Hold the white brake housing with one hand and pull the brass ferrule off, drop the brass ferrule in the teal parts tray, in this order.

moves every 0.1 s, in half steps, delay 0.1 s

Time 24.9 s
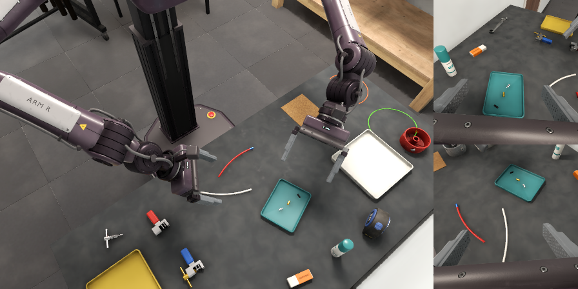C559 R495678330569572507511500401110e387585344 L551675335458553426413500550110e570620459

hold
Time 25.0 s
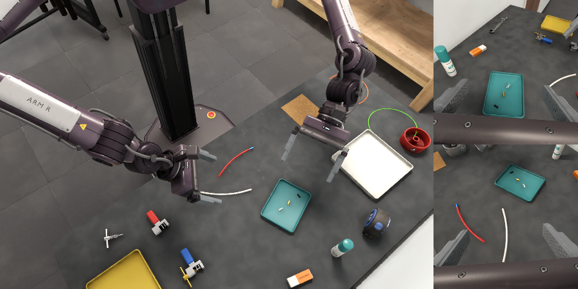C559 R495678330569572507511500401110e387585344 L551675335458553426413500550110e570620459

done
